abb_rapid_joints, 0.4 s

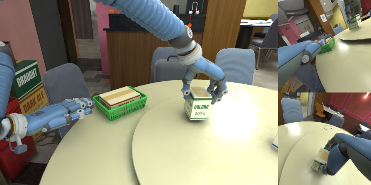R joints 109 5 -9 47 -18 -27 55, 991 -453 154, 12 13 -98, 72 -69 0, 75, tips 26 22 198, 37 124 200, 7 123 199, -22 122 193. L joints 72 -1 64 109 13 113 -49, 547 -104 17, 45 0 -89, -87 -23 -43, 46, tips 92 -165 119, 47 -229 154, 8 -245 162, -31 -231 155. Torso joints 252. Camera 275 -702 515, 69 58 -44, 64 -77 0
T_ROB_R: MoveAbsJ [108.8,5.0,-9.4,47.3,-17.5,-27.1,55.1], vmax, fine, tool0;
T_ROB_R: g_MoveTo 75.3;
T_ROB_R: Set_thumb [26.4,22.5,197.6];
T_ROB_R: Set_index [37.0,123.9,199.5];
T_ROB_R: Set_middle [7.2,123.5,199.4];
T_ROB_R: Set_ring [-22.2,122.2,193.4];
T_ROB_L: MoveAbsJ [72.3,-0.8,64.5,109.2,12.9,112.9,-49.4], vmax, fine, tool0;
T_ROB_L: g_MoveTo 45.8;
T_ROB_L: Set_thumb [92.3,-165.2,119.0];
T_ROB_L: Set_index [46.6,-229.1,153.9];
T_ROB_L: Set_middle [8.2,-244.7,162.5];
T_ROB_L: Set_ring [-31.0,-230.9,155.3];
Set_torso [252.5];

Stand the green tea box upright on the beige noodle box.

T_ROB_R: MoveAbsJ [119.2,2.3,-7.3,59.0,-19.6,-25.2,53.5], vmax, fine, tool0;
T_ROB_R: g_MoveTo 60.4;
T_ROB_R: Set_thumb [27.0,37.3,196.0];
T_ROB_R: Set_index [36.8,114.9,198.5];
T_ROB_R: Set_middle [7.3,119.0,198.5];
T_ROB_R: Set_ring [-22.1,119.7,192.9];
T_ROB_L: g_MoveTo 45.5;
T_ROB_L: Set_thumb [91.6,-165.5,119.0];
T_ROB_L: Set_index [46.7,-228.6,154.4];
T_ROB_L: Set_middle [8.5,-244.7,162.5];
T_ROB_L: Set_ring [-30.7,-230.7,155.2];
